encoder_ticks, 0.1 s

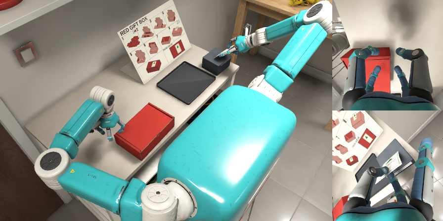R joints 27 131 -71 116 47 8 -115, 357 -617 1037, 74 -3 -68, -68 4 -74, 0, tips 0 -5 122, 85 0 118, 0 3 121, -76 0 122. L joints 82 40 -70 97 -93 90 119, 460 110 996, 4 0 -100, 69 72 2, 52, tips 0 33 123, 32 0 123, 0 -33 123, -33 0 123. Torso joints 482. Base. Camera -148 447 1901, 43 -48 -76, -76 -65 -2
2358,3533,1237,3366,2582,2137,741,0,0,-5,122,85,0,118,0,3,121,-76,0,122,2979,2501,1246,3154,986,3070,3407,52,0,33,123,32,0,123,0,-33,123,-33,0,123,482,0,0,2048

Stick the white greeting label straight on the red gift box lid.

2266,3594,1317,3366,2580,2186,797,0,0,5,116,86,0,117,0,-8,114,-75,0,122,2979,2501,1246,3154,985,3069,3407,52,0,33,123,33,0,123,0,-32,123,-32,0,123,483,0,0,2048
